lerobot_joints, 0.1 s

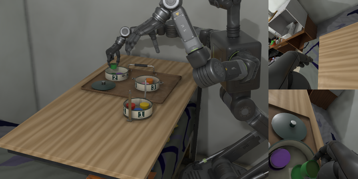R joints 99 56 -101 50 122 -54 -45, 626 -478 81, 0 0 -100, 88 47 0, 23, tips 15 20 124, 15 71 125, 6 45 63, -10 43 56, -22 41 51. L joints 108 43 -42 83 66 -115 26, 524 317 425, 0 0 -100, -100 0 0, 96, tips 15 12 123, 21 -106 124, 4 -106 125, -13 -107 122, -28 -104 102. Torso joints 214. Base. Camera 672 1602 832, -8 -91 -41, -100 9 1
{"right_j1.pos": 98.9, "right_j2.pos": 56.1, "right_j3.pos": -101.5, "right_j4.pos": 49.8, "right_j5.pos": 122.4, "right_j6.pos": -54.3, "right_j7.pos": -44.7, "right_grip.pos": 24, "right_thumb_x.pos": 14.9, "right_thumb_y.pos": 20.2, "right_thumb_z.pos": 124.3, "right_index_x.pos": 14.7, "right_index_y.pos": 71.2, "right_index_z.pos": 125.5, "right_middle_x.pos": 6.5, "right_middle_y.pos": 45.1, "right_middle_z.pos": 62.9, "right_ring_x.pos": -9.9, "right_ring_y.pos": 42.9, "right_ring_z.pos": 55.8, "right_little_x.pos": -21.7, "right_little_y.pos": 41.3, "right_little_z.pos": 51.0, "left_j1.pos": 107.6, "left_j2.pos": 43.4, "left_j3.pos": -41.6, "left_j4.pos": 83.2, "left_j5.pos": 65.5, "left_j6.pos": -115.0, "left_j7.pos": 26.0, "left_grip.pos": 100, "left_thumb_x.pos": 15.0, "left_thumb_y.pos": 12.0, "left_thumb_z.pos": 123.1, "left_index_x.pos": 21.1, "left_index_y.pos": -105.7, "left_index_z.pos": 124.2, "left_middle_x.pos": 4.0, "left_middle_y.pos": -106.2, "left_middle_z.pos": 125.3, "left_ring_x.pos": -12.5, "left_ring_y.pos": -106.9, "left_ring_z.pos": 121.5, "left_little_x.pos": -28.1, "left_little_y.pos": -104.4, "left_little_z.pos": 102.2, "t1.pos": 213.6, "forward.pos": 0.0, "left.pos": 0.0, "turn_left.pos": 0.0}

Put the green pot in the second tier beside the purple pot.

{"right_j1.pos": 98.5, "right_j2.pos": 56.1, "right_j3.pos": -101.8, "right_j4.pos": 50.2, "right_j5.pos": 121.9, "right_j6.pos": -53.8, "right_j7.pos": -43.8, "right_grip.pos": 8, "right_thumb_x.pos": 15.4, "right_thumb_y.pos": 35.0, "right_thumb_z.pos": 121.5, "right_index_x.pos": 16.7, "right_index_y.pos": 57.1, "right_index_z.pos": 122.2, "right_middle_x.pos": 6.5, "right_middle_y.pos": 45.2, "right_middle_z.pos": 62.8, "right_ring_x.pos": -10.0, "right_ring_y.pos": 43.2, "right_ring_z.pos": 55.6, "right_little_x.pos": -21.2, "right_little_y.pos": 40.9, "right_little_z.pos": 51.3, "left_j1.pos": 107.6, "left_j2.pos": 43.4, "left_j3.pos": -41.7, "left_j4.pos": 83.1, "left_j5.pos": 65.5, "left_j6.pos": -114.9, "left_j7.pos": 26.0, "left_grip.pos": 100, "left_thumb_x.pos": 15.0, "left_thumb_y.pos": 12.0, "left_thumb_z.pos": 123.1, "left_index_x.pos": 21.1, "left_index_y.pos": -105.7, "left_index_z.pos": 124.2, "left_middle_x.pos": 4.0, "left_middle_y.pos": -106.2, "left_middle_z.pos": 125.3, "left_ring_x.pos": -12.5, "left_ring_y.pos": -106.9, "left_ring_z.pos": 121.5, "left_little_x.pos": -28.1, "left_little_y.pos": -104.4, "left_little_z.pos": 102.2, "t1.pos": 213.6, "forward.pos": -0.1, "left.pos": 0.0, "turn_left.pos": 0.0}
